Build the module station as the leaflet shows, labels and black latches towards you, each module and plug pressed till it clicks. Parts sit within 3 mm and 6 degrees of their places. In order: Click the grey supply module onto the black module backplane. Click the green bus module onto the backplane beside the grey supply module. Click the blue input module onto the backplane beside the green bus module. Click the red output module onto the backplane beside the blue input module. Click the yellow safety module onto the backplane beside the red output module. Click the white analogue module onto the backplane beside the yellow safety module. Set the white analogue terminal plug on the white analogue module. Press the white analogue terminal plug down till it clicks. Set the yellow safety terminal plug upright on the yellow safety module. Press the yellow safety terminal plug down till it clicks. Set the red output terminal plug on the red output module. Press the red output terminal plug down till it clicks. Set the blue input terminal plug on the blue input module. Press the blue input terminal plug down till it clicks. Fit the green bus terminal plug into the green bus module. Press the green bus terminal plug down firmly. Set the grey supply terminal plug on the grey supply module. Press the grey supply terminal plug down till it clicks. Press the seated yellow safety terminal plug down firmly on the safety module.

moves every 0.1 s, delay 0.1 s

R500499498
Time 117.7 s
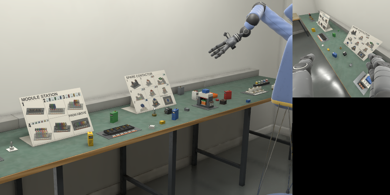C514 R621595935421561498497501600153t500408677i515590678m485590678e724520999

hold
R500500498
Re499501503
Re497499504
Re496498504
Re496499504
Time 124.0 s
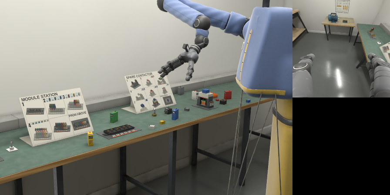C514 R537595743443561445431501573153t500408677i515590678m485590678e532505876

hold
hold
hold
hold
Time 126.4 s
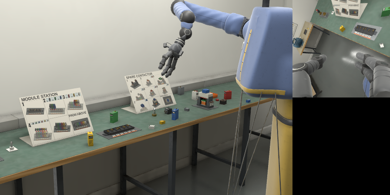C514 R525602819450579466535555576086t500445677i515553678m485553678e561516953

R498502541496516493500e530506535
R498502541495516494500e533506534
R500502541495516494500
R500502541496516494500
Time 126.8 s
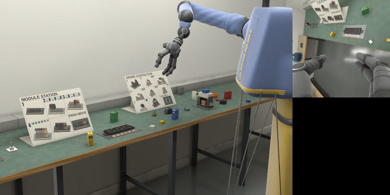C514 R524604841450582473560556557086t500445677i515553678m485553678e575518967

R500502542496517494500
R500503542496517494500e535508529
R501503542496517495500e535507526
R502503542497517495500e535510527
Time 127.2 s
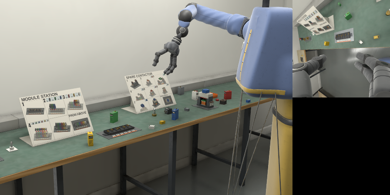C514 R524606858451584479575553539086t500445677i515553678m485553678e589521979

R502503543497517495500e536512526
R502503544497518495500e536510524
R503503543497518496500e535509521
R503503542497517496500e536511521
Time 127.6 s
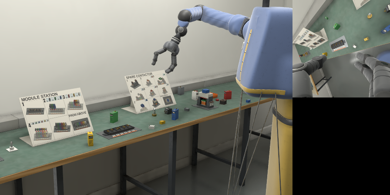C514 R525608880453587487587549511086t500445677i515553678m485553678e604525988

R504503539497516496500e534510518
R504503534498514497500
R503502525499510498500
R502500515499507499500
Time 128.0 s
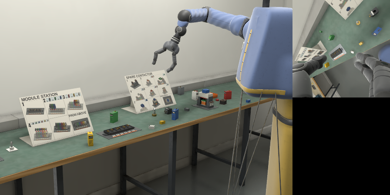C514 R526610894455589491589545494086t500445677i515553678m485553678e615528994

R501499505
R501499500
hold
hold
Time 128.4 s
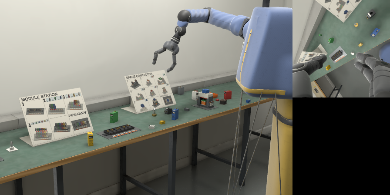C514 R526610896455589492589545491086t500445677i515553678m485553678e616529995

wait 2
R502497498
R502497497
hold
R501498498
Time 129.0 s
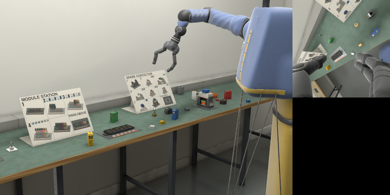C514 R527610895454589493589545491086t500445677i515553678m485553678e616529994

R501498498
hold
hold
B500494500
B499486500
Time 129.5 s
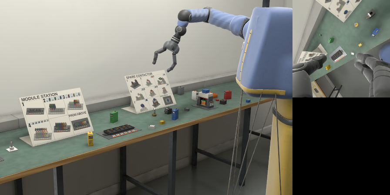C514 R527609895455589493589545491086t500445677i515553678m485553678e616529995

B498479500
B497472500
B497466501
B497462501
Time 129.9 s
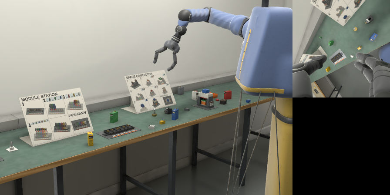C514 R529610910454589492589545491086t500445677i515553678m485553678e619529999

B496460500
B496461500
B497463500
B497467500
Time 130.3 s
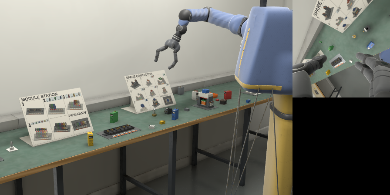C514 R531610925454589492589545491086t500445677i515553678m485553678e620529999

B497472500
B498479500
B499488500
hold
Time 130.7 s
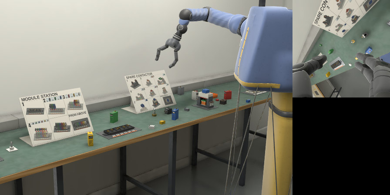C514 R532610934454589492589545491086t500445677i515553678m485553678e620528999

hold
hold
hold
hold
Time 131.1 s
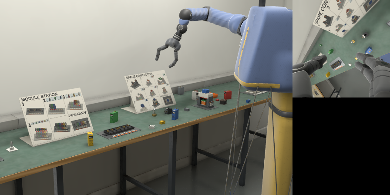C514 R532609933455589493589545491086t500445677i515553678m485553678e621529999

R503500510499504500500
R503501519499508499500
R504502530498512498500
R506504537497515498500
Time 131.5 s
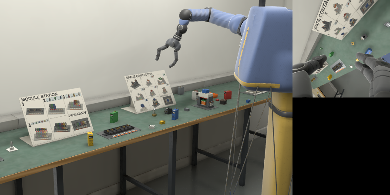C514 R533611944456590496588543477086t500445677i515553678m485553678e627531999

R508505542497517498500
R508505545497518498500
R507505545497518498500e534509509
R508506544498518498500
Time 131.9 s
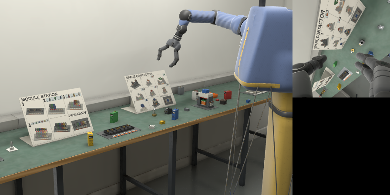C514 R536614965458591503579538453086t500445677i515553678m485553678e642536999

R508505543498518499500
R509506544498518499500
R510507545498519499500
R511507545499519499500
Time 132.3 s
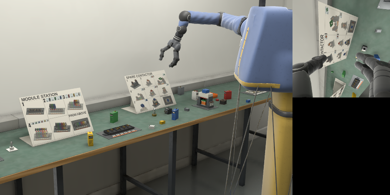C514 R540618985462592510563534431086t500445677i515553678m485553678e654540999

R511507544499518500500
R511508544498518500500
R512508544498518501500
R513508544499518501500
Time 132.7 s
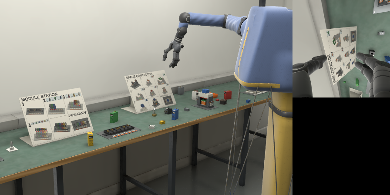C514 R546622999466592517542531415086t500445677i515553678m485553678e666544999

R514509544499518501500
R513510544499518501500
R514511544498518501500
R515511544498518501500e523508498
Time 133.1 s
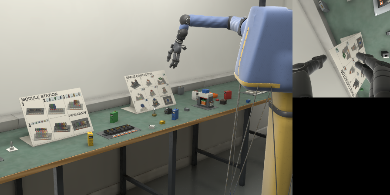C514 R552627999470593523517528406086t500445677i515553678m485553678e676547999

R515512544498518502500e521508498
R516513544498518502500e519507498
R516514543498518501500e517506498
R517515543497518500500e512505499
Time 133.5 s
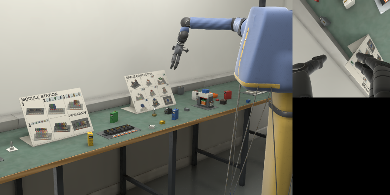C514 R558634999475593526490524404086t500445677i515553678m485553678e684550999

R516515542496518499500e509502500
R517518541495517499500e505502499
R516518539493516498500e500501500
R516518537492515496500e493500500
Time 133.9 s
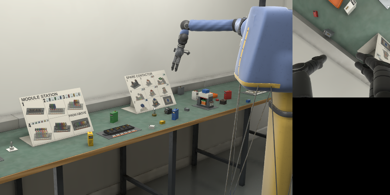C514 R566643999485597521466515407086t500445677i515553678m485553678e686551999

R515519534492515495500
R513520531491514494500
R513522528490512492500
R512522527489512491500
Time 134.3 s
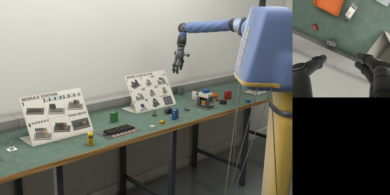C514 R571652999496599510450507413086t500445677i515553678m485553678e678549999

R511525525489511491500
R510529523490510491500
R509534520491509491500
R508538516492507491500
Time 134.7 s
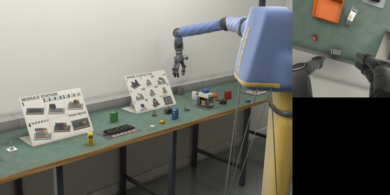C514 R576666999510599492438500422086t500445677i515553678m485553678e657547999

R506534509495504494500
R503524503498502498500
R504511500
R503501499501500500500
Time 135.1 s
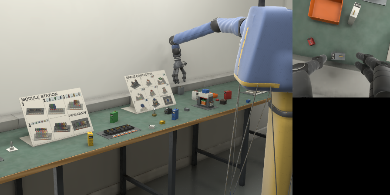C514 R578678999515598486434499425086t500445677i515553678m485553678e646550999

hold
hold
R500499498
hold
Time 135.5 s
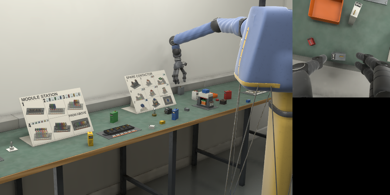C514 R577678999515598486434500424086t500445677i515553678m485553678e645550999

R502499499
R504505502500501500500
R505513505
R504521504
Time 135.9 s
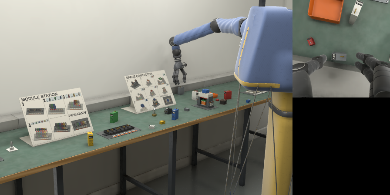C514 R578681999516598486434500425086t500445677i515553678m485553678e643552999

R502524501t500504500i500496500m500496500e480510494
R502523499t500505500i500495500m500495500
R501519499t500505500i500495500m500495500
R502515498t500505500i500495500m500495500
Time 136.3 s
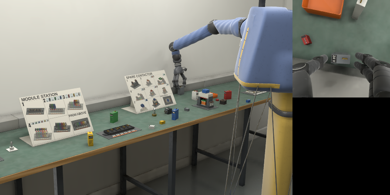C514 R578692999516598486434500425078t500449677i515549678m485549678e638555999

R502510498t500505500i500495500m500495500
R501504498t500505500i500495500m500495500
Rt500505500i500495500m500495500
Rt500505500i500495500m500495500
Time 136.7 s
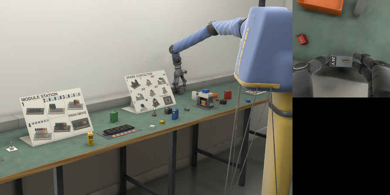C514 R579695999516598486434500425065t500456677i515543678m485543678e637556999

Rt500505500i500495500m500495500
Rt500505500i500495500m500495500
Rt500505500i500495500m500495500
Rt500505500i500495500m500495500
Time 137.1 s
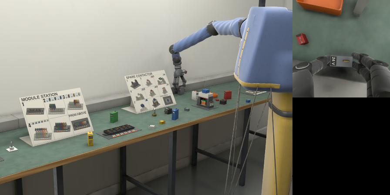C514 R578695999515598486434500425056t500460677i515539678m485539678e638556999

R502496498t500501500i500499500m500499500
R502489498t500518495i500487497m500487497
R501480499t500535487i500474492m500474492
R501469499t500546479i500464487m500464487
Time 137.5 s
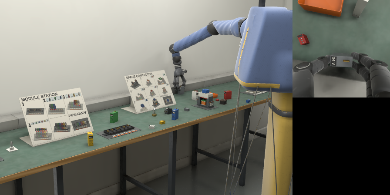C514 R578691999515598486434500425052t500463676i515537678m485537678e640555999

R502462499t500544480
R502462498i500463488m500463488
R501467498t500544481
R501480498
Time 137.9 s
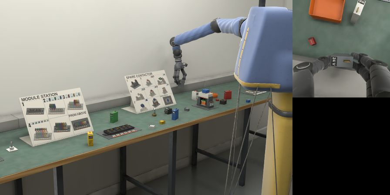C514 R579675999515598486434500425051t500464676i515537678m485537678e646550999

hold
hold
hold
R501483497502500501500
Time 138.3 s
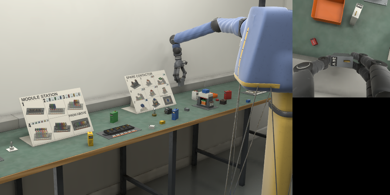C514 R579675999515598487434500425051t500464676i515537678m485537678e646550999

R500467494504498503500
R498458488507495506500
R496457482510493508500
R495463480512492509500
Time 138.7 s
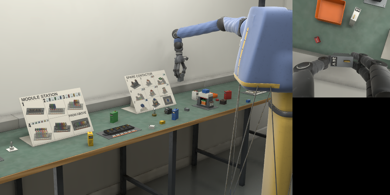C514 R577660999508600498439503421051t500464676i515537678m485537678e665548999

R493470479512491509500
R491474478512491509500
R491476477512491509500
R491478476512490508500
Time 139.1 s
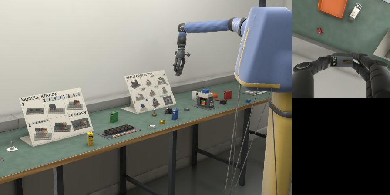C514 R572647999492598520451513414051t500464676i515537678m485537678e683550999

R491478474512488508500e525508497
R490478472512487507500e522508497
R489479470511487506500e517505498
R487480467510486504500e511503499
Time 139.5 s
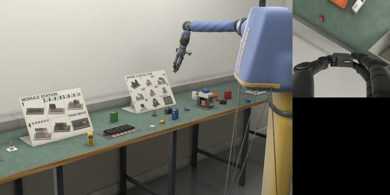C514 R567639999479592533464524410051t500464676i515537678m485537678e692552999

R485481465510485503500e505503499
R483480464509485502500e502500501
R484482463508484501500e497498500
R484483461507483500500e494500500
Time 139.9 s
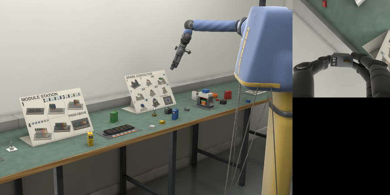C514 R558631999467585540488538408051t500464676i515537678m485537678e692552999

R483484460507483499500
R482484460506483498500
R482485460505483497500
R482486460505483497500
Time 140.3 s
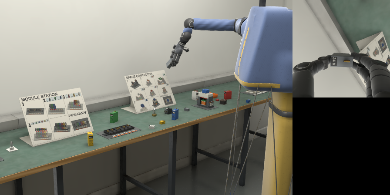C514 R551625999460583538510546412051t500464676i515537678m485537678e684550999

R482488460505483497500
R482488460505482497500
R482488460505482497500
R482490460506483498500
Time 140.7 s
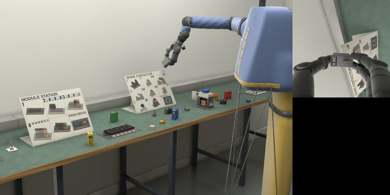C514 R542621999455582534535552422051t500464676i515537678m485537678e673547999

R481491460506483498500
R482491460505483497500
R482491460505483497500
R482492460506482498500
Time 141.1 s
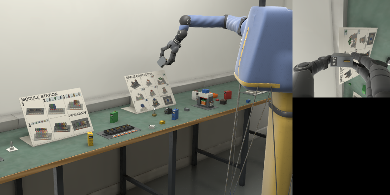C514 R532617999449582528558556441051t500464676i515537678m485537678e660543999

R482493460506482498500
R482494460506483498500
R482494460506483498500e474488495
R482495460506483499500e476488495
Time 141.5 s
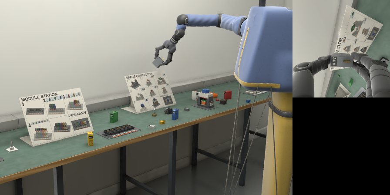C514 R524616986446581522571558462051t500464676i515537678m485537678e646539999

R482495460506483499500e475492494
R483497460507483499500e474494493
R482495461507483499500e473493492
R482496461507483499500e472495491
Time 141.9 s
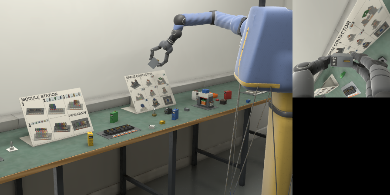C514 R515614968442580516579560487051t500464676i515537678m485537678e631534999

R482497460507483500500e474496491
R483498460507483500500e474496490
R483498461507483500500e474496489
R482499461507483500500e475497489
